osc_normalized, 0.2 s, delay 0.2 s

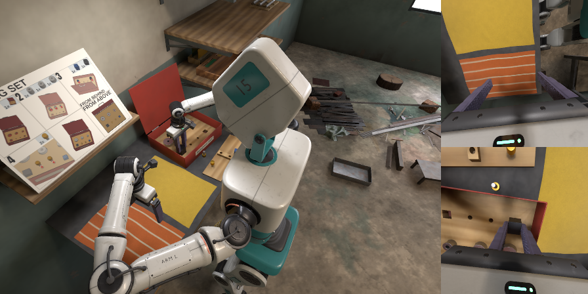R 539 -179 67, 0 1 -100, 13 99 1, 36. L 390 249 212, 0 0 -100, -100 0 0, 128. Base. Camera -41 510 1039, 30 -60 -74, -88 -47 3

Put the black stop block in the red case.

[0.000, 0.000, -0.031, 0.000, 0.000, 0.000, 0.60, 0.000, 0.000, 0.000, 0.000, 0.000, 0.000, -1.00, 0.000, 0.000, 0.000]
